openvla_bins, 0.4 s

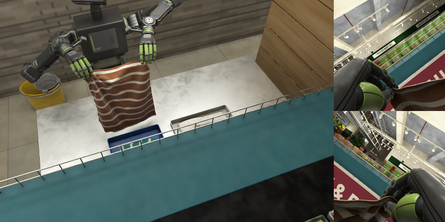R -351 -164 1289, 49 86 16, 41 -7 -91, 0, tips 16 48 121, 25 54 125, 4 53 124, -13 50 122, -28 52 109. L -105 -233 1340, 1 100 6, 1 -6 100, 0, tips 16 -52 120, 24 -56 126, 3 -50 123, -12 -48 122, -28 -50 110. Base. Camera 2164, -2 -64 -77

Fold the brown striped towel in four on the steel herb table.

122 133 157 144 117 137 0 128 128 128 128 128 128 128 128 128 128 128 128 128 128 128 124 132 157 148 129 128 0 128 128 128 128 128 128 128 128 128 128 128 128 128 128 128 128 128 128
